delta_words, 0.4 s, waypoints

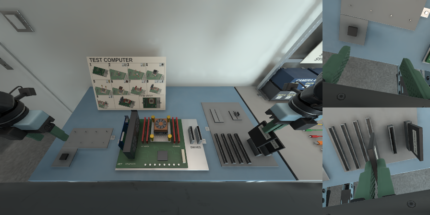R 394 354 191, 0 100 0, 100 0 0, 6. L -375 346 158, 0 100 0, 100 0 -1, 78. Base. Head 0 50. Camera 523, 0 77 64, 100 0 0

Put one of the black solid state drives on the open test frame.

R left 149 up 16 away 28 close 6 L right 0 open 1 B500500500 E500500
